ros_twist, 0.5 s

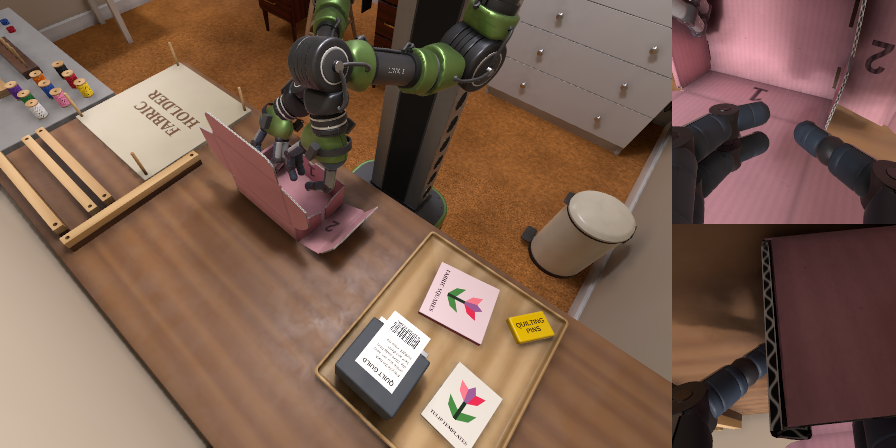R 489 -111 29, 58 2 -81, 0 100 3, 6, tips 0 -12 145, 12 12 146, -12 11 146. L 524 76 156, 19 -34 -92, 5 94 -34, 16, tips 0 15 143, 12 -18 145, -12 -17 145. Base. Camera 824 408 690, -41 -34 -84, -65 76 1

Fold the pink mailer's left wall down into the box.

right_twist: {linear: {x: 0.000, y: 0.000, z: 0.000}, angular: {x: 0.00, y: 0.00, z: 0.00}}
right_gripper: {position: 0.000}
right_thumb: {thumb_x: 0.000, thumb_y: -0.002, thumb_z: 0.001}
right_index: {index_x: 0.000, index_y: -0.002, index_z: 0.000}
right_middle: {middle_x: 0.000, middle_y: 0.000, middle_z: 0.000}
left_twist: {linear: {x: -0.022, y: 0.232, z: -0.040}, angular: {x: 0.10, y: -0.07, z: 0.14}}
left_gripper: {position: 0.026}
left_thumb: {thumb_x: 0.000, thumb_y: 0.014, thumb_z: 0.006}
left_index: {index_x: 0.000, index_y: -0.009, index_z: 0.004}
left_middle: {middle_x: 0.000, middle_y: -0.009, middle_z: 0.004}
cmd_vel: {linear: {x: 0.000, y: 0.000}, angular: {z: 0.000}}
